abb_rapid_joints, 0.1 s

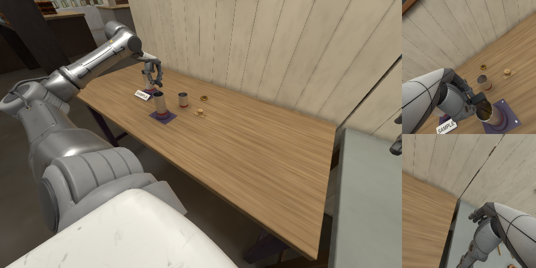R joints 105 51 -67 104 -101 94 -100, 558 -39 333, 0 0 -100, 100 -8 0, 104, tips 9 -10 133, 25 112 135, 7 113 135, -11 113 131. L joints -33 81 49 101 81 -73 11, 406 746 211, -3 0 -100, -97 -26 3, 14, tips 16 -35 134, 26 -64 135, 7 -65 135, -11 -47 60. Torso joints 642. Base. Camera 108 64 544, 47 54 -70, 75 -66 0
T_ROB_R: MoveAbsJ [105.4,50.6,-66.6,104.5,-101.4,94.2,-100.0], vmax, fine, tool0;
T_ROB_R: g_MoveTo 103.7;
T_ROB_R: Set_thumb [8.8,-10.0,133.1];
T_ROB_R: Set_index [24.9,112.2,134.9];
T_ROB_R: Set_middle [6.5,112.7,135.3];
T_ROB_R: Set_ring [-11.4,113.1,131.3];
T_ROB_L: MoveAbsJ [-33.2,81.1,49.2,101.5,81.2,-73.2,11.3], vmax, fine, tool0;
T_ROB_L: g_MoveTo 13.6;
T_ROB_L: Set_thumb [16.0,-34.8,134.0];
T_ROB_L: Set_index [25.8,-64.0,135.3];
T_ROB_L: Set_middle [6.8,-65.3,134.5];
T_ROB_L: Set_ring [-10.8,-47.1,60.2];
Set_torso [642.3];
Set_base [0.0,0.0,0.0];

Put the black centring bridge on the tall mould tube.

T_ROB_R: MoveAbsJ [105.3,50.6,-66.7,104.6,-101.5,94.1,-99.9], vmax, fine, tool0;
T_ROB_L: MoveAbsJ [-34.1,80.2,46.8,102.6,78.9,-70.5,13.0], vmax, fine, tool0;
T_ROB_L: g_MoveTo 0.0;
T_ROB_L: Set_thumb [15.0,-45.8,130.0];
T_ROB_L: Set_index [24.7,-57.7,133.4];
T_ROB_L: Set_middle [6.8,-61.3,132.6];
Set_torso [643.8];
Set_base [-0.2,0.0,0.0];
